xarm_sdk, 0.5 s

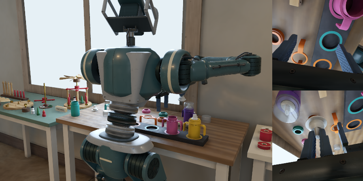R 417 -98 201, 3 44 -90, -100 4 -1, 10. L 312 -24 133, 1 -1 -100, -100 1 -1, 82. Base. Camera -850 -575 483, 83 52 -19, 53 -85 0
right.set_servo_cartesian([417.5, -97.7, 200.6, -179.5, 26.2, -92.2])
right.set_gripper_position(76)
left.set_servo_cartesian([312.1, -24.0, 133.1, -179.5, -0.6, -90.3])
left.set_gripper_position(634)
base.move(0.0, 0.0, 0.0)

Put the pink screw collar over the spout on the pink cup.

right.set_servo_cartesian([384.0, -98.0, 193.4, -179.4, 26.1, -58.7])
right.set_gripper_position(53)
left.set_servo_cartesian([391.1, 60.5, 114.0, -179.5, -0.4, -90.3])
base.move(0.0, 0.1, 0.0)
